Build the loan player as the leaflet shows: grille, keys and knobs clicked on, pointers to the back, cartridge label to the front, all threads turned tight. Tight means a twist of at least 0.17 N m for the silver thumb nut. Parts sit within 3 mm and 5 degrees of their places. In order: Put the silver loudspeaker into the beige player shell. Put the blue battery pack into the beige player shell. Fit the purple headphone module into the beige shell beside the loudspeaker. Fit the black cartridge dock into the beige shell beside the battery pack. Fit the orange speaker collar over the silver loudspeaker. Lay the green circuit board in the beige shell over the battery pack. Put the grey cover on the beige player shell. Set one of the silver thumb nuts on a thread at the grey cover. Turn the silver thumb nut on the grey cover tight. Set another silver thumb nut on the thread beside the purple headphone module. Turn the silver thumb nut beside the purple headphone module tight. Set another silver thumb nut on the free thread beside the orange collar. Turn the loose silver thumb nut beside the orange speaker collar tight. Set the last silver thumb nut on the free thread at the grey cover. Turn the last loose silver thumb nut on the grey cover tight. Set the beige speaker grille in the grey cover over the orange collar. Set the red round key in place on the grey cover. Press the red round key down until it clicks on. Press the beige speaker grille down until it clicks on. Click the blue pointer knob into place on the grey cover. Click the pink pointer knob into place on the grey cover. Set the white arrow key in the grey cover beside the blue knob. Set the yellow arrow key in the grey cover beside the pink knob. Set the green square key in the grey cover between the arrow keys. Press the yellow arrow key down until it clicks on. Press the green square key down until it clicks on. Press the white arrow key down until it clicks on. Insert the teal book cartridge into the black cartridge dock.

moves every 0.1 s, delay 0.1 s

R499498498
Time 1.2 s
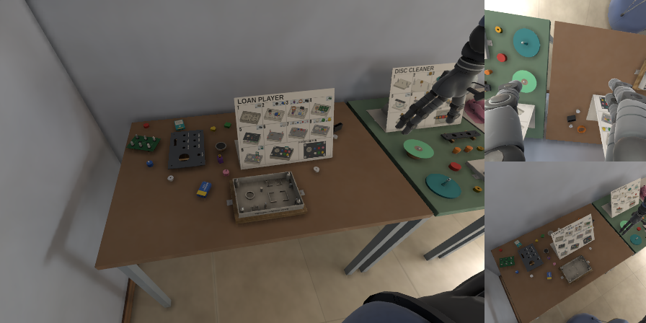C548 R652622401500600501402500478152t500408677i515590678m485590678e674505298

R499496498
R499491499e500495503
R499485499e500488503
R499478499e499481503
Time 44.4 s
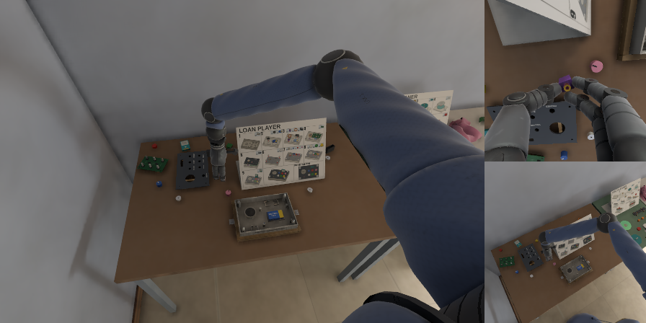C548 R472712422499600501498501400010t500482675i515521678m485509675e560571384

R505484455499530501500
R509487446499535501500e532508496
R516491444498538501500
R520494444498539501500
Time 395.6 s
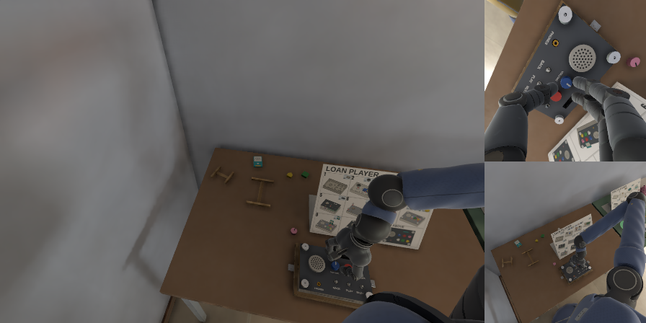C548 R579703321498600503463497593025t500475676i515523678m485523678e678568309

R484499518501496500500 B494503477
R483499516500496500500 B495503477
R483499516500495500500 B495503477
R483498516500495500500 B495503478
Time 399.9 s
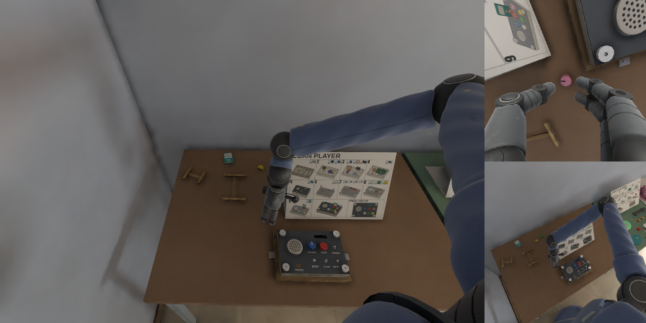C548 R528713372499600502459501409035t500470676i515528678m485528678e625577364

R499502499
R499506499
R499508499500500499500
R499508499
R499511499
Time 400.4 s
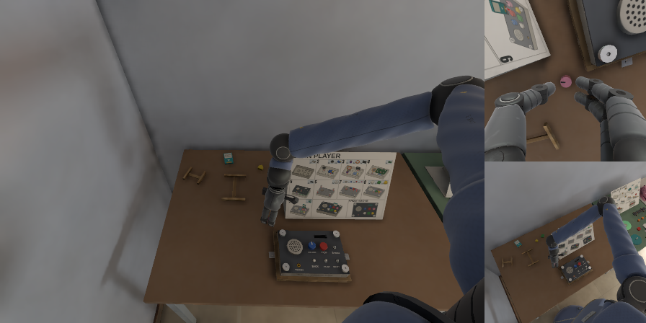C548 R528715372499600502459501409035t500470676i515528678m485528678e624578364

R500514499
R500514499
R500511499
R499508499
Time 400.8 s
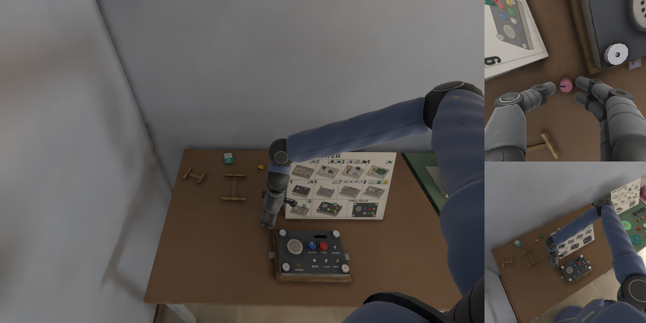C548 R528721372500600501459501409035t500470676i515528678m485528678e623582364

R499505499
R499502499
hold
hold
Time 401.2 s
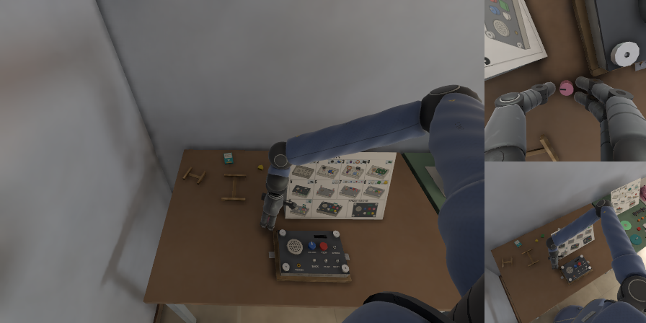C548 R528724372499600502459501409035t500470676i515528678m485528678e623584364

hold
Rt500505500i500495500m500496500
hold
Rt500505500i500495500m500496500
Rt500505500i500495500m500496500
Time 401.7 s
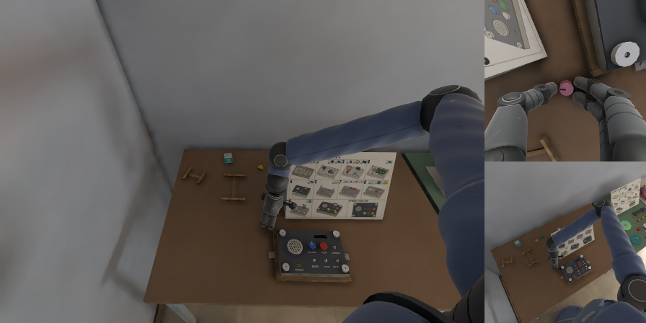C548 R528724372499600502459501409027t500475676i515524678m485525678e623584364

Rt500505500i500495500m500496500
Rt500505500i500495500m500496500
Rt500505500i500495500m500496500
Rt500499500i500499500m500496500
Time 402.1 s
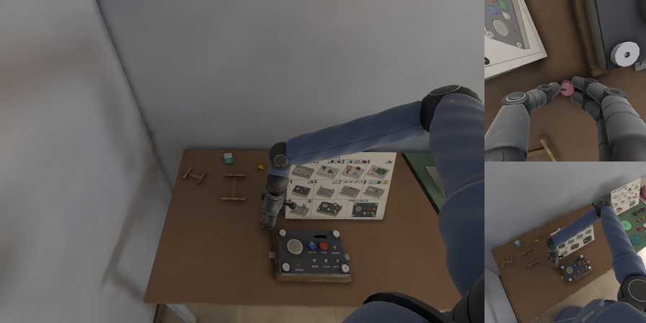C548 R528724372499600502459501409018t500480677i515520678m485521678e623584364

Rt500501499i500499499m500501500
Rt500508497i500494498m500496499
Rt500516494i500489496m500491497
Rt500517493i500486495m500488495
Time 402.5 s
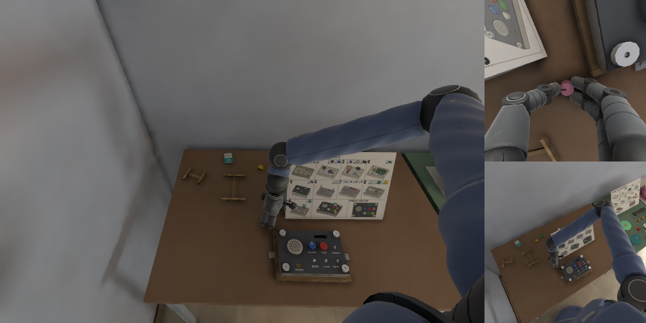C548 R528724372499600502459501409016t500481676i515519678m485520678e623584364

R499498499m500487495
R499496499t500515494i500486495
R499493499
R500491498
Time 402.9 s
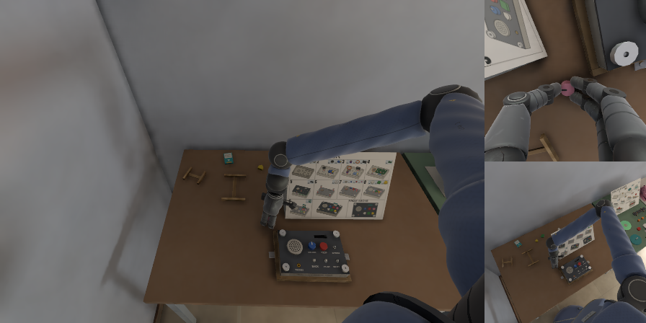C548 R528724372499600502459501409014t500482676i515518678m485519677e623583364

R500488498
R499485499e504491500
R499486499e501491501
hold
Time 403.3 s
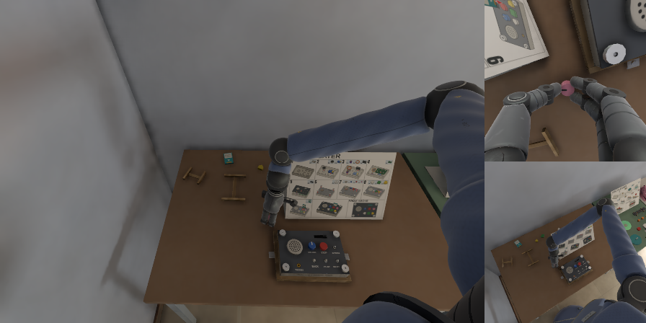C548 R528719372499600502459501409014t500482676i515518678m485519677e624581364

hold
hold
hold
R500493499
R502485498500499500500
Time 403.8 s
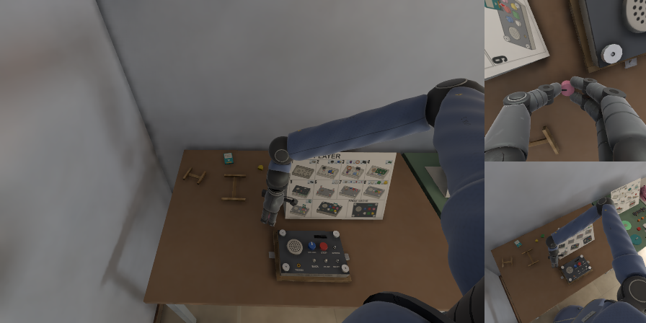C548 R528718372499600502459501409014t500482676i515518678m485519677e624580364

R509475493500497500500
R518469487500495500500
R532469480500493500500
R544474473499492500500t500517493i500485494m500486495e547479470
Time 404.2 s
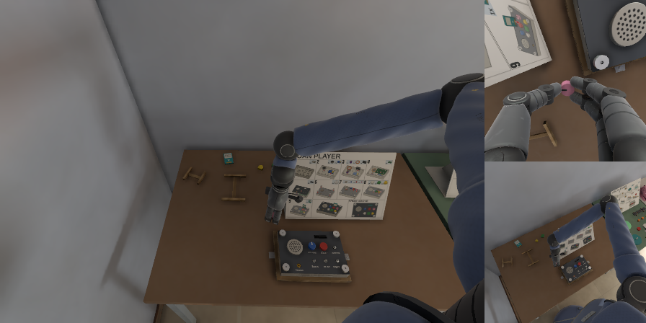C548 R531711370499600502462501408014t500482676i515518678m485519677e630574361

R551482469499492500500
R553488467499492500500
R553494467500492499500
R553497467500491499500
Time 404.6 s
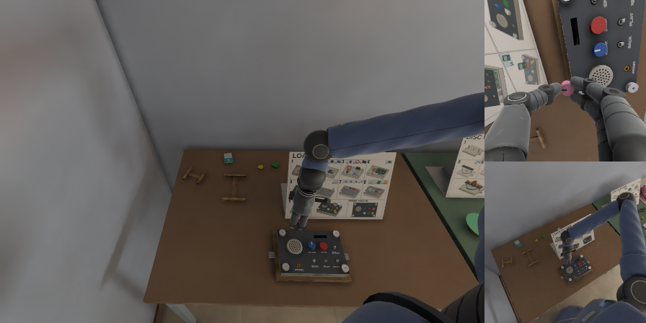C548 R552701358499600502474501403014t500482676i515518678m485519677e651567346

R552500468499491500500
R550503469499492500500e544492443
R542508473500494500500e532494452
R532510479500495499500i500489496m500484494
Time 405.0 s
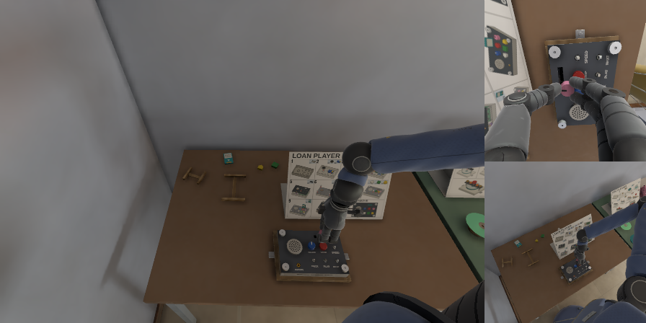C548 R575701345499600501486501401013t500482676i515515677m485520678e670565323

R519510488500497499500t500515494i500496499m500484494
R509508494500498500500t500511496i500500501m500486495
R502505498
Ri500499500
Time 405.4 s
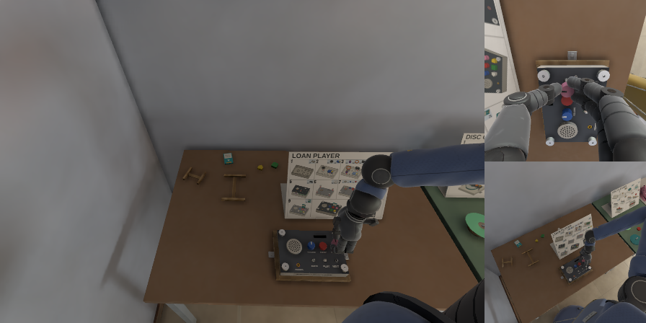C548 R584706340499600501492501400012t500483676i515512676m485522678e675565314

hold
hold
R500501499501500501500
R501504499502500501500
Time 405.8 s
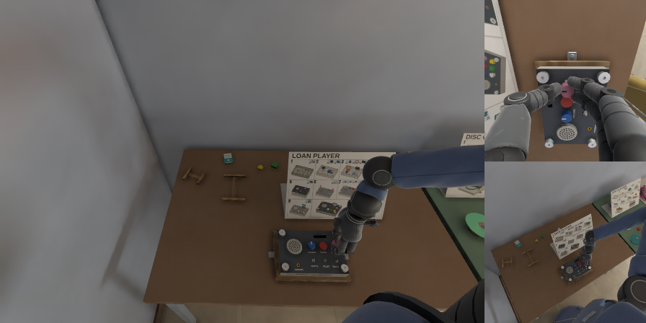C548 R584707340499600501492501400012t500483676i515513676m485522678e676565313

R502506498502499502500
R501505498502499502500
R500504499t500512495i500498499m500484494
R499503499t500511496i500499500m500485494
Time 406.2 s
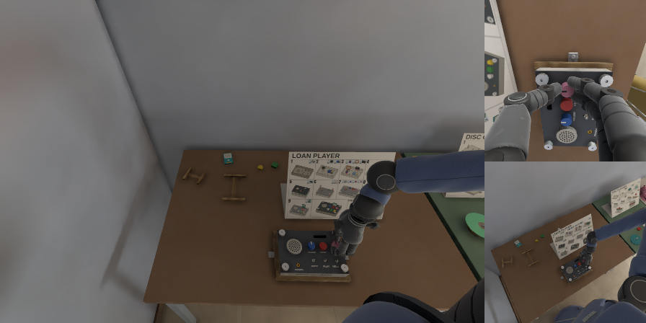C548 R585709340497600504493504400012t500483676i515513676m485522678e677566310

R499503499
R499503499t500512495m500484494
Rm500485494
hold
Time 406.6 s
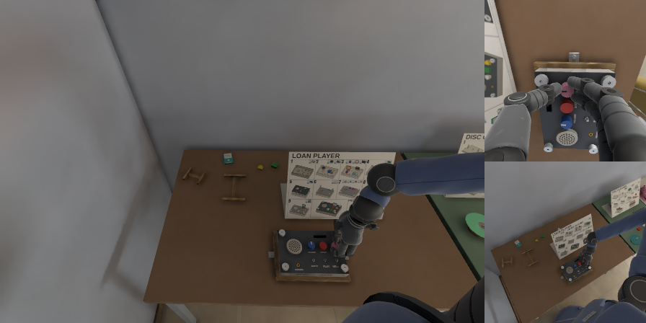C548 R585711340497600504493504400012t500483676i515513677m485522678e677566311

Rm500484494
Rt500511496
hold
R499500499
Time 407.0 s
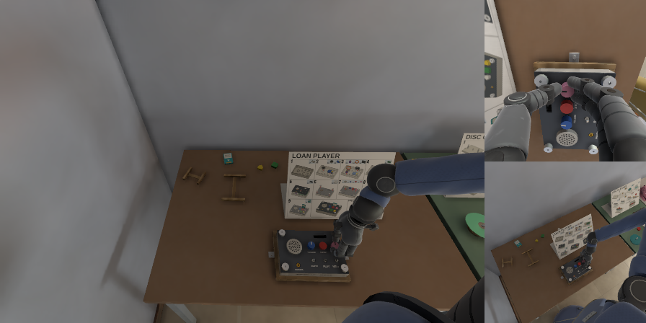C548 R585711340497600504493504400012t500483676i515513677m485522678e677566311

R499501499
R499502499
R499504499t500513495m500483494
R499505499t500515494i500498500m500481493
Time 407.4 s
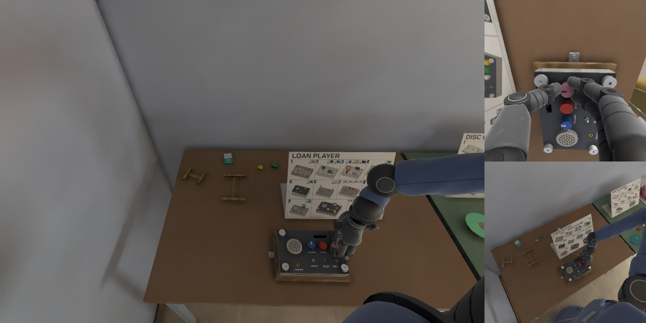C548 R585712340497600504493504400012t500482676i515512676m485521678e677566311

R499505499t500517493i500496499m500480492
R499505499i500497499
R499506499
Rt500518492i500492496m500485495
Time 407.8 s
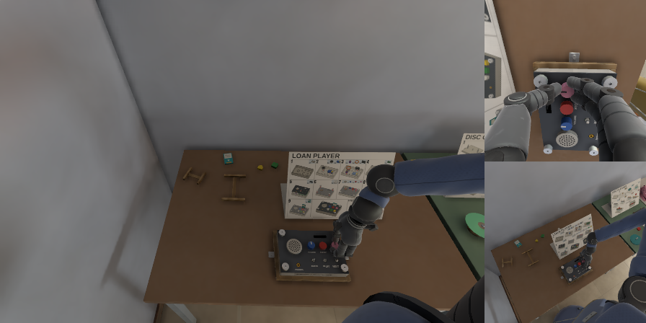C547 R585712340497600504493504400011t500483676i515512676m485521677e677567311

hold
hold
R500502498t500509497i500496499m500492498
R500500498t500499500i500500501m500499500
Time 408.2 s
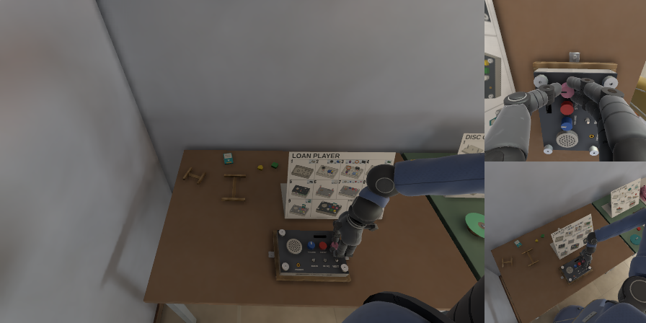C548 R585712340497600504493504400011t500483676i515511675m485521677e677567311

R499500498t500498500i500501500m500501500
R499499499t500498500i500503500m500502500
R499498499t500498500i500504500m500503500
R499496499
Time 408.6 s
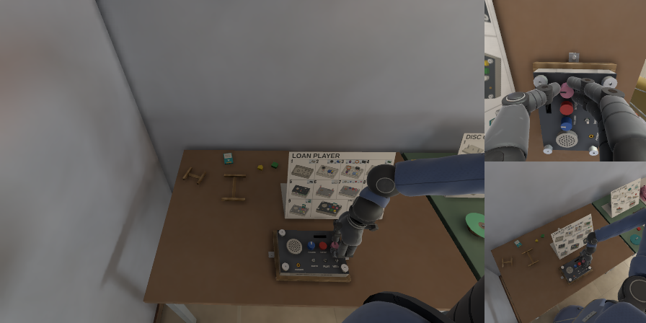C548 R585712340497600504493504400016t500480676i515513675m485524677e677567311

R498494499i500503501
R498492499m500499500
R499489499m500497500
R500487499t500498500i500502500
